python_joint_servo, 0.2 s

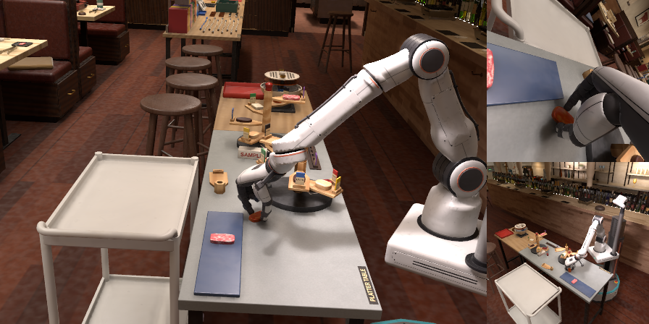R joints -37 21 113 -70 52 73, 571 224 23, -5 -23 -97, 97 -23 0, 16, tips 21 40 177, 22 92 178, 9 62 95, -14 58 85, -31 58 77. Torso joints 413. Base. Camera -89 1497 789, 45 -80 -39, -86 -51 5
arm.servo_j([-0.644, 0.370, 1.967, -1.219, 0.908, 1.270])
arm.gripper.move(0.016)
arm.move_thumb(0.021, 0.040, 0.177)
arm.move_index(0.022, 0.092, 0.178)
arm.move_middle(0.009, 0.062, 0.095)
arm.move_ring(-0.014, 0.058, 0.085)
arm.move_little(-0.031, 0.058, 0.077)
torso.move(0.413)
base.move(0.000, 0.000, 0.000)

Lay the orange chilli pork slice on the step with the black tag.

arm.servo_j([-0.643, 0.367, 1.966, -1.216, 0.910, 1.263])
arm.gripper.move(0.001)
arm.move_thumb(0.022, 0.046, 0.175)
arm.move_index(0.022, 0.087, 0.177)
arm.move_middle(0.009, 0.063, 0.091)
arm.move_ring(-0.014, 0.059, 0.082)
arm.move_little(-0.031, 0.059, 0.074)
